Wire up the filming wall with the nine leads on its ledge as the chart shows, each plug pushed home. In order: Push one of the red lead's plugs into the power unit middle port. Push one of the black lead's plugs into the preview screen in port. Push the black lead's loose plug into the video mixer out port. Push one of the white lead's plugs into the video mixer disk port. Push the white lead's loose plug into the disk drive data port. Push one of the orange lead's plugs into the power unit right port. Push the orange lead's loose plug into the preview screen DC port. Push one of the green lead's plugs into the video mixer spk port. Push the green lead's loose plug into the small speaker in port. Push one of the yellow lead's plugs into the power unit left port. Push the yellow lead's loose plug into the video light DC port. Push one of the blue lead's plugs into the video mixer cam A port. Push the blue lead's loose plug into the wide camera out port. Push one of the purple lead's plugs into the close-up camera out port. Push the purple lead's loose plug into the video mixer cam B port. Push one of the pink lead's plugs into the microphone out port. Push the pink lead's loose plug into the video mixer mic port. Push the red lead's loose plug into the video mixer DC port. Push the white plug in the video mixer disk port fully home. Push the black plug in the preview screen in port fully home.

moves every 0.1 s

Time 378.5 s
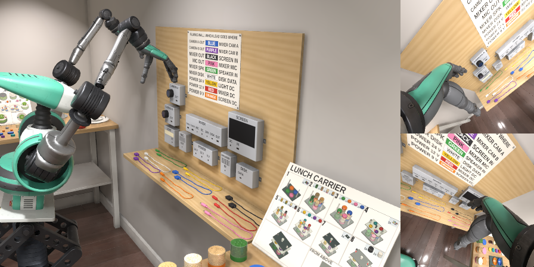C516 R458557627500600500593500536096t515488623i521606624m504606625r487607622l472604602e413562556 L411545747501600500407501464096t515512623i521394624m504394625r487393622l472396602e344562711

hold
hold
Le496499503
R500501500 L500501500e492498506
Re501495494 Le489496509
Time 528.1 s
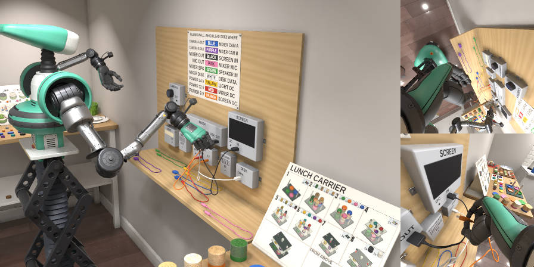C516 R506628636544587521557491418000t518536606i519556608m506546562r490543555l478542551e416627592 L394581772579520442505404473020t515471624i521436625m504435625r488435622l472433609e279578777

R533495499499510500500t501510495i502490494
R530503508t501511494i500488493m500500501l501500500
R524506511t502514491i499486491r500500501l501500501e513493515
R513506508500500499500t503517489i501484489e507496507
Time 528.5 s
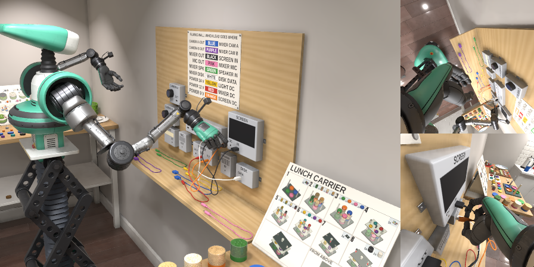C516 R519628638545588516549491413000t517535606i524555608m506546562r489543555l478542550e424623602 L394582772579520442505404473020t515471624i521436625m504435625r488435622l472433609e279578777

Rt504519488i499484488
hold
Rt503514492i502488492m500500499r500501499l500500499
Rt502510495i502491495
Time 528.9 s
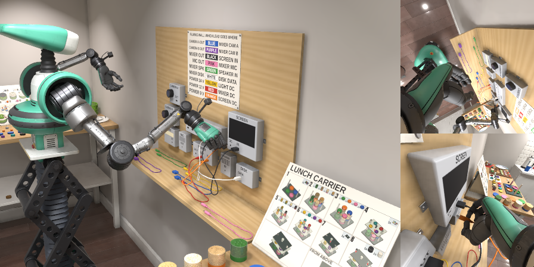C516 R519629638546587516549490413000t518536606i520556608m506546562r490544556l478542550e424623602 L394581772579520442505404473020t515471624i521436625m504435625r488435622l472433609e279578777

Rr500500499
Rm500499501l501500500
hold
hold
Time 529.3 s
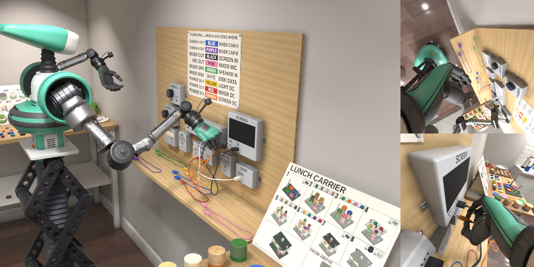C516 R520629638546587516549490413000t518535606i520556608m506545562r490543555l478542550e424623602 L394581772579520442505404473020t515471624i521436625m504435625r488435622l472433609e279578777

hold
hold
hold
hold
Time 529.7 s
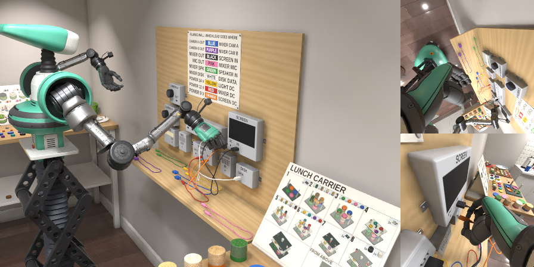C516 R520629638546587516549490413000t518535606i520556608m506545562r490543555l478542550e424623602 L394581772579520442505404473020t515471624i521436625m504435625r488435622l472433609e279578777

hold
hold
R502500501499500501500
R503501503499501503500
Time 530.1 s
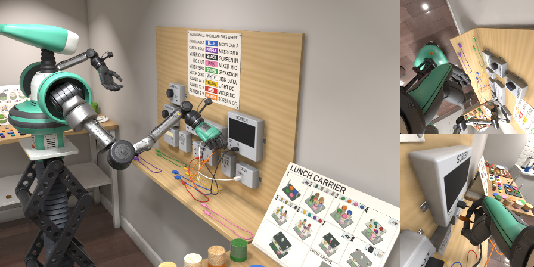C516 R520629638546588516549490413000t518535606i520556608m506545562r490543555l478542550e425623602 L394581772579520442505404473020t515471624i521436625m504435625r488435622l472433609e279578777

R504502504498501504500
R504502504498501504500
R504501503498501503500
R504501503499501502500
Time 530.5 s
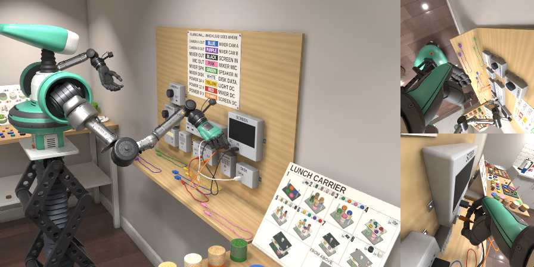C516 R521630640541590513548490413000t518535606i520556608m506545562r490543555l478542550e427621606 L394582772579520442505404473020t515471624i521436625m504435625r488435622l472433609e279578777

R504501503499501502500
R504500503
R503500502
hold
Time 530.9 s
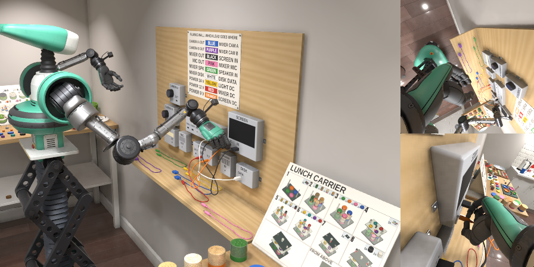C516 R523630641540591511547490413000t518535606i520556608m506545562r490543555l478542550e429620608 L394581772579520442505404473020t515471624i521436625m504435625r488435622l472433609e279578777

Rt503513493i501488493r500500501l500500501
Rt503515491i502486491
Rt504518489i502484488
Rt504520487i502482486
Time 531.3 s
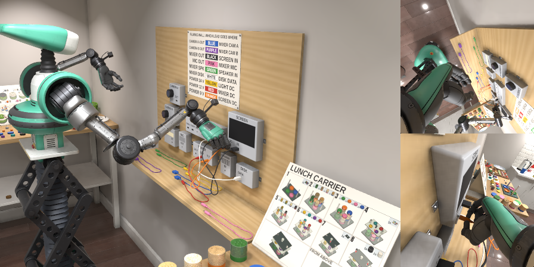C516 R523630641540591511548490413000t518536606i519556607m506545562r490543556l478542551e429620608 L394581772579520442505404473020t515471624i521436625m504435625r488435622l472433609e279578777

R502499501500501500500t504522486i504481486
R503498501500502499500t504523485i505480485
R504497502500503499500
R505497503501503500500
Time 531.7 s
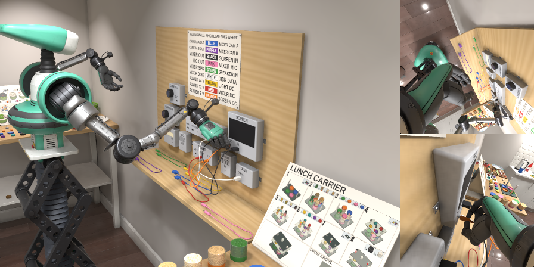C516 R523630641541591510545490412000t517536606i519556607m506545562r490543556l478542551e429619610 L393581772579520442505404473020t515471624i521436625m504435625r488435622l472433609e279578777

R505497504501503500500
R506497504500503499500
R506498504500502499500
R507498504
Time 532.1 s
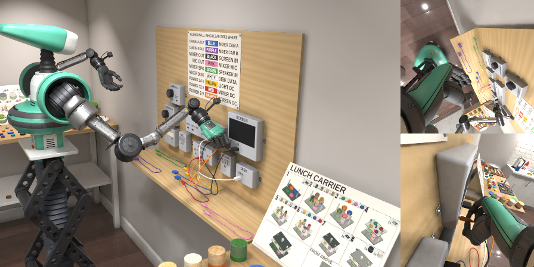C516 R524629642541591509542490410000t516536606i519556608m506545562r490543556l478542551e430619612 L393581772579520442505404473020t515471624i521436625m504435625r488435622l472433609e279578777

R508499504
R509499505
R508499505
R507499505t505522485
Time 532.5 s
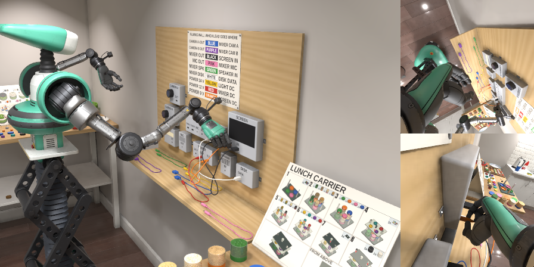C516 R525629642541591509542490410000t515536606i519556608m506545562r490543556l478542551e431618613 L393581772579520442505404473020t515471624i521436625m504435625r488435622l472433609e279578777

R508499505
hold
hold
hold
R504500503500497500500
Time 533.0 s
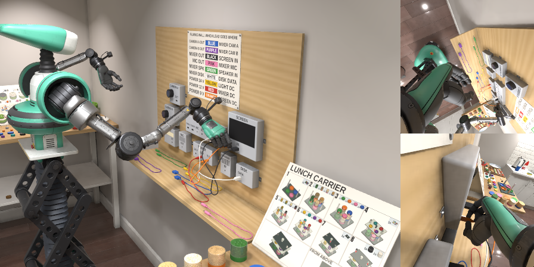C516 R525629643541591509541490409000t514537605i519556608m506545562r490543556l478542551e431618613 L393581771579520442505404473020t515471624i521436625m504435625r488435622l472433609e279578777

R502501502500494500500
R499501501500492501500
R497501500500492501500
hold
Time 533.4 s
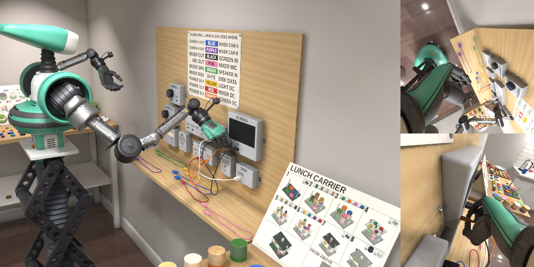C516 R525630642540591513550490414000t516537605i519556608m506545562r490543556l478542551e430619610 L394581772579520442505404473020t515471624i521436625m504435625r488435622l472433609e279578777

R498500501500498500500
hold
R499500502500499500500
Rt503517490i504483489
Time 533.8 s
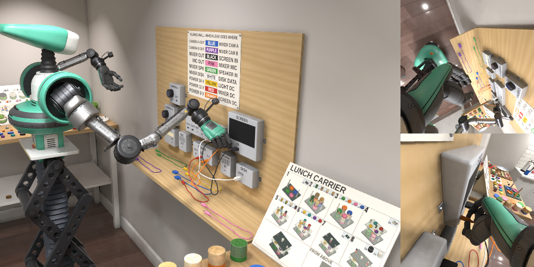C516 R525630642539591513551490414000t517537605i519556608m506545562r490543556l478542551e429619609 L394582772579520442505404473020t515471624i521436625m504435625r488435622l472433609e279578777

Rt501506497i501494497
Rt500499500i500500501
R499500501t500499500i500501500
Rt500498500i500501500
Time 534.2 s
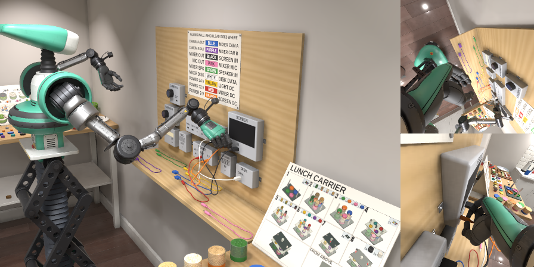C516 R524629642539591513551490415002t517535606i518558609m506545562r490543556l478542551e429619609 L394581772579520442505404473020t515471624i521436625m504435625r488435622l472433609e279578777

Rt500497500i500501499
Rt500494500i499506499m500500502r500499501l500499501
Rt500490501i499512499m500499506r500500503l500500503
Rt499487501i498516499m500498507r500499504l500499504
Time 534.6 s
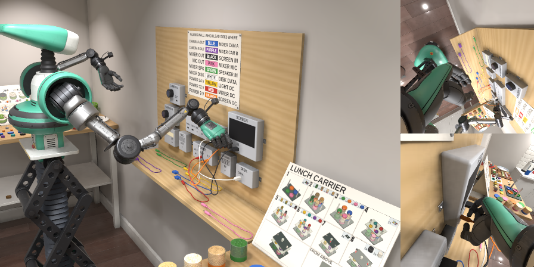C516 R524630643539591514552490415011t517528606i518564608m506544565r490543557l478541552e429619609 L394582772579520442505404473020t515471624i521436625m504435625r488435622l472433609e279578777

Rm500499507r500499503l501498506
Ri499510501m500500505r500498506
Rt500499500i499507501m500501504l501500502
Ri499507501r500498503l501500502
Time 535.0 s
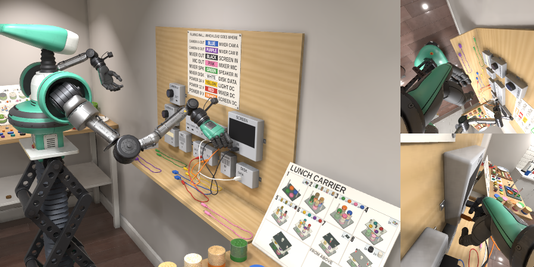C516 R524629643539591513552490415024t516519607i517573607m506543573r490541564l478540558e429620609 L393582772579520442505404474020t515471624i521436625m504435625r488435622l472433609e279578777

Rr500500502
Ri499506501r500500501
Rr500500501
R500500497
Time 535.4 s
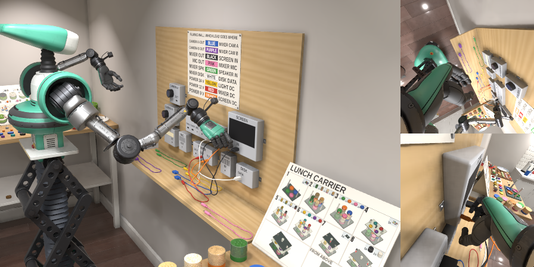C516 R524629643540591513551490415027t516519607i516578607m506544574r490540566l479540559e429619609 L393582772579520442505404473020t515471624i521436625m504435625r488435622l472433609e279578777

R496495496
R490489494500499500500i500500501
R484485492501494500500i500497501
R479484490502490500500i500496500e489503472
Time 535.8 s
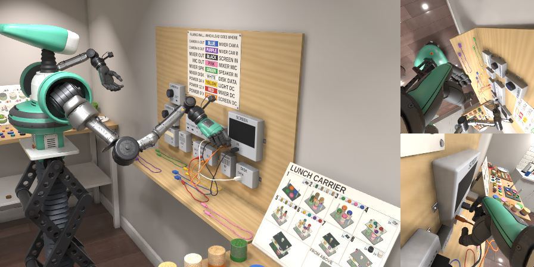C516 R520626641539591515554490417027t516519607i516578608m506544574r490540566l479539559e428620605 L394582772579520442505404473020t515471624i521436625m504435625r488435622l472433609e279578777

R477486488502487500500i500496499
R477487487502486499500i500498499
R479489487503485500500
R481492488503486500500
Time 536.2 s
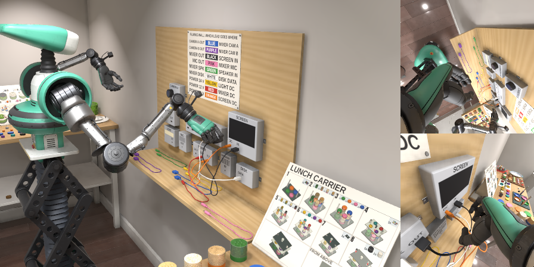C516 R511620636536590526570493429025t516519607i516575607m506544574r490540566l479539559e421622592 L394581772579520442505404473020t515471624i521436625m504435625r488435622l472433609e279578777

R483496489502487500500
R484501489502488500500
R486505489502489500500
R489508489501491500500
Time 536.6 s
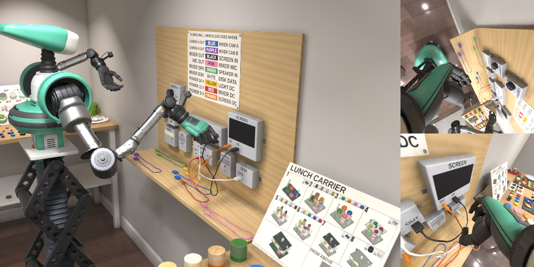C516 R504620631531589534581495442025t516519607i516575607m506544574r490540566l479539559e412624583 L394581772579520442505404473020t515471624i521436625m504435625r488435622l472433609e279578777

R494506493501495500500
R498503497
hold
hold
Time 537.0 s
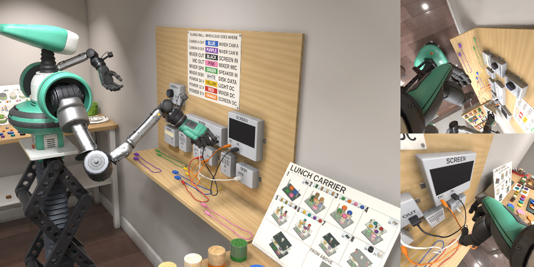C516 R502622629529588537584495446025t516519607i516575607m506544574r490540566l479539559e408625581 L394581772579520442505404473020t515471624i521436625m504435625r488435622l472433609e279578777

hold
B500506500
B501516500
B501527500
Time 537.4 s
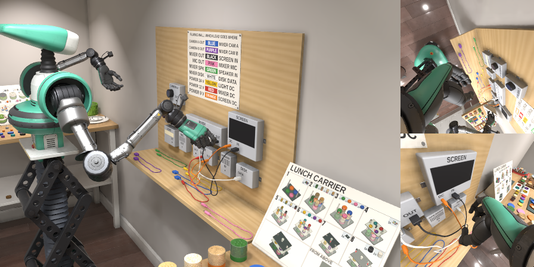C516 R502623630529588537584496445025t516519607i516575607m506544574r490540566l479539559e407625584 L393581772579521442505404473020t515471624i521436625m504435625r488435622l472433609e278578779

B502536500
B502544500
B502550500
B502552500
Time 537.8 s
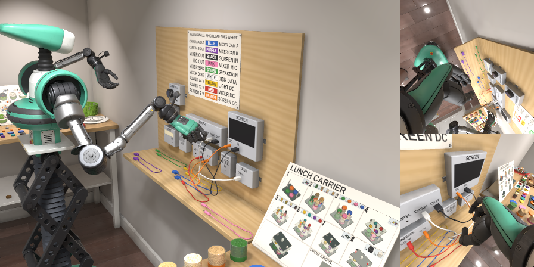C516 R492622647529588537584495445025t516519607i516575607m506544574r490540566l479539559e398625599 L384582790579520442505404473020t515471624i521436625m504435625r488435622l472433609e269578795

B503552500
B502549500
B502543499
B502535500
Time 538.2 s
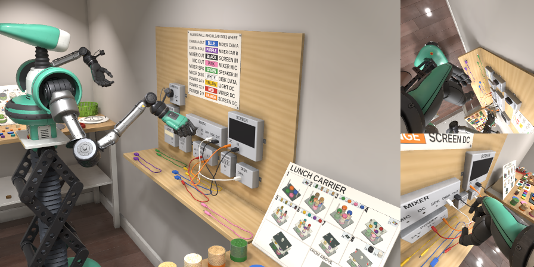C516 R482622665529589536584495445025t516519607i516575607m506544574r490540566l479539559e388625617 L373582808579520441505404474020t515471624i521436625m504435625r488435622l472433609e259578812

B501526500
B500514500
hold
hold
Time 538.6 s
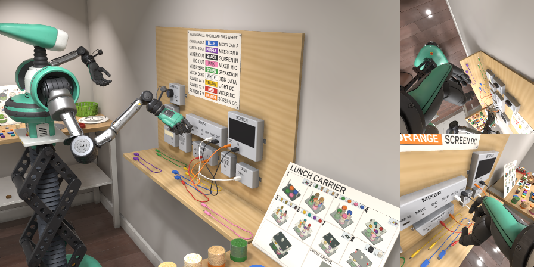C516 R478622672529589536584495445025t516519607i516575607m506544574r490540566l479539559e385625623 L369582815579520441505404474020t515471624i521436625m504435625r488435622l472433609e256578819

hold
hold
hold
hold
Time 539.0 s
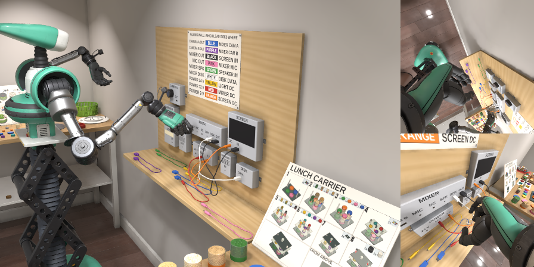C516 R479622671529588537584495445025t516519607i516575607m506544574r490540566l479539559e385625623 L370582814579520442505404473020t515471624i521436625m504435625r488435622l472433609e256578818

hold
hold
hold
hold
